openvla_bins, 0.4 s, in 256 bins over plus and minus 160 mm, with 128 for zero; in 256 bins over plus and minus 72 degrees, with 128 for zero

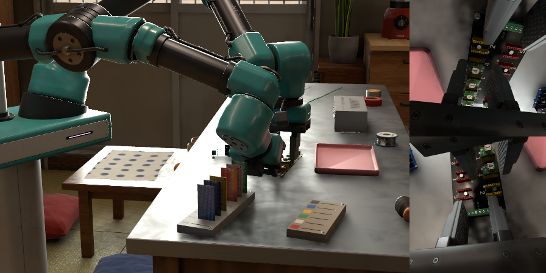R 123 58 1381, 28 42 86, 93 9 -35, 29. L 167 32 1431, 1 97 25, -93 -9 35, 30. Camera 426, -1 -97 -25

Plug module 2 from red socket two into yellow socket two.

128 128 128 128 128 128 1 125 110 161 119 127 132 80
